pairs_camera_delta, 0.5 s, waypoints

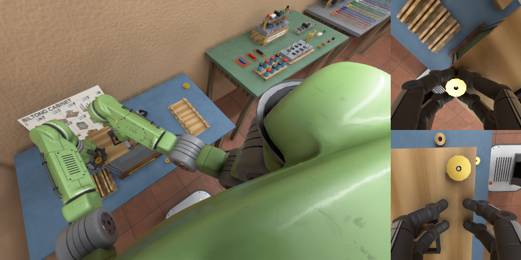R -296 51 722, 0 48 88, 57 72 -39, 20, tips 18 -18 146, 18 18 147, -18 19 147, -18 -18 147. L -426 136 676, 0 47 88, 15 -87 47, 4, tips 19 11 146, 18 -10 146, -18 -9 146, -18 10 146. Base. Camera 1673, 0 -48 -88

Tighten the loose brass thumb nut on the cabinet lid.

R: position x=+2 y=+6 z=+10 rotation rx=-0.1 ry=+0.5 rz=-0.3 grip=+4 thumb thumb_x=+0 thumb_y=+0 thumb_z=+0 index index_x=+0 index_y=+4 index_z=+2 middle middle_x=+0 middle_y=+4 middle_z=+2 ring ring_x=+0 ring_y=-5 ring_z=+1 | L: position x=-1 y=-2 z=-2 rotation rx=-0.1 ry=-14.3 rz=-26.6 grip=+17 thumb thumb_x=+0 thumb_y=+8 thumb_z=+0 index index_x=+0 index_y=-9 index_z=+0 middle middle_x=+0 middle_y=-9 middle_z=+1 ring ring_x=+0 ring_y=+9 ring_z=+1 | base forward=+0 left=+0 turn_left=+0.0
